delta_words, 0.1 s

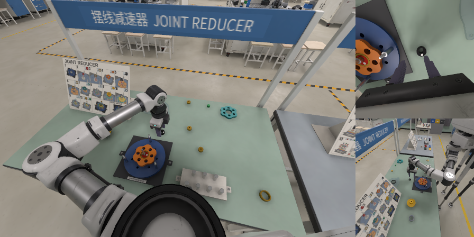R -85 561 414, 0 100 0, 26 0 97, 47. Base. Head -9 49. Camera 1420, 0 75 66, 100 0 0

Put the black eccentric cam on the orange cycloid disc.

R left 2 down 20 away 18 ccw 3 close 1
